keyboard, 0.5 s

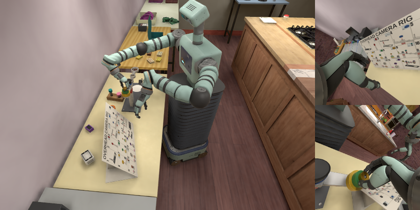R -230 726 906, 1 100 -1, 80 -1 -59, 25, tips 13 20 105, 18 58 105, 4 58 106. L -95 693 649, 7 100 -4, 56 -1 83, 59, tips 13 -3 105, 18 -75 105, 3 -75 106. Base. Camera 1762, -1 70 71, 100 1 0

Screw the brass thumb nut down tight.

R> f1 w1 e15 x19 thumb 4 30 -13 index -1 -21 -8 middle 0 -11 -4
